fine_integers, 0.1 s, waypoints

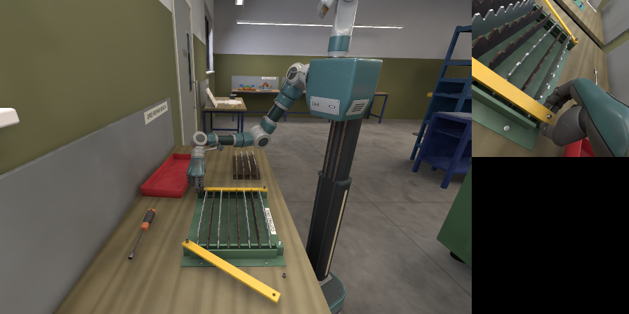R 532 -239 45, 1 -1 -100, 48 88 0, 18, tips 15 31 124, 24 64 125, 6 64 125, -10 40 62, -21 40 56. Base. Camera 843 574 553, -48 -79 -38, -86 51 2
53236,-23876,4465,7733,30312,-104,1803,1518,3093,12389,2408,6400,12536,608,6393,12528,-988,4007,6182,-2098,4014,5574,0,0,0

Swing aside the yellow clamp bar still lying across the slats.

53237,-23881,4859,7909,30291,-187,408,1811,5907,11242,2190,4907,12056,525,4893,11870,-993,3990,6053,-2041,4034,5540,10,5,-2
